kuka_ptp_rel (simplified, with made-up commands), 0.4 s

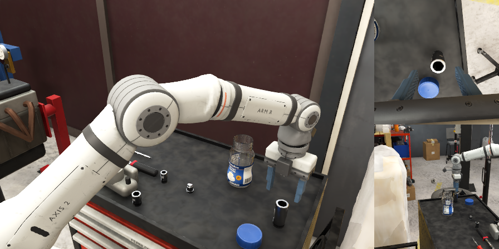R joints -49 45 64 0 71 -23, 500 505 1102, -1 0 -100, 95 -31 0, 65. Torso joints 583. Camera 493 -155 1621, -32 82 -47, 93 37 0

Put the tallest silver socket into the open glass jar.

PTP_REL {A1 0.08, A2 0.47, A3 0.97, A4 -0.23, A5 -1.83, A6 -0.01}
GRIP(45.9)
